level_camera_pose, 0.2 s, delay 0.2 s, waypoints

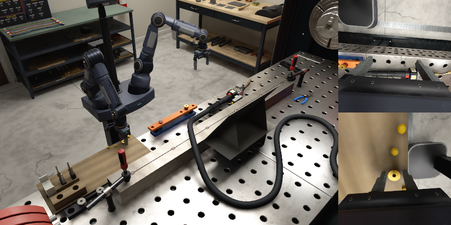R -300 1109 1231, 0 100 0, -64 0 77, 41. L 211 889 1780, 0 100 0, 77 0 64, 110. Base. Camera 1988, -1 59 81, 100 2 0
R425777558500600500436500577041 L553722695500600500577500564110 B500500500

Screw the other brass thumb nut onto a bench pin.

R425777558500600500436500577001
